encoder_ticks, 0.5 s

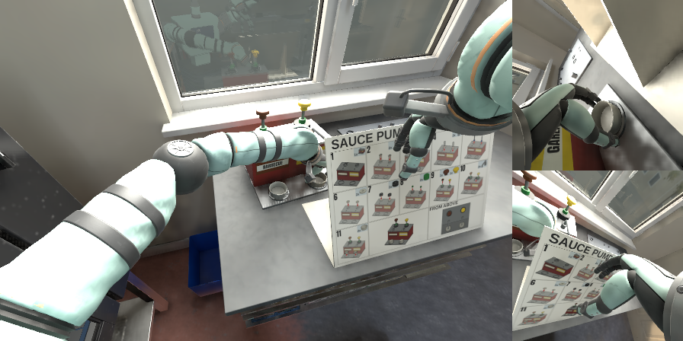R joints 130 72 -89 121 117 -101 121, 483 -152 272, 0 1 -100, 98 -22 0, 60, tips 13 3 105, 20 76 105, 5 76 105. L joints 99 20 -91 50 107 -43 1, 669 -55 29, 15 10 -98, -53 85 0, 64, tips 13 0 105, 20 -76 105, 6 -77 106. Torso joints 186. Base. Head 13 31. Camera 187 19 489, 71 19 -68, 22 -97 -5
3524,2862,1037,3430,3374,897,3430,60,13,3,105,20,76,105,5,76,105,3176,2281,1018,2621,3265,1555,2057,64,13,0,105,20,-76,105,6,-77,106,186,0,0,2048,2197,2406

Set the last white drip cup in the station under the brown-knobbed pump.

3525,2862,1037,3430,3374,897,3430,61,13,3,105,20,76,105,5,76,105,3190,2296,1020,2642,3267,1543,2074,63,13,-1,105,20,-77,105,6,-77,105,186,0,0,2048,2197,2406
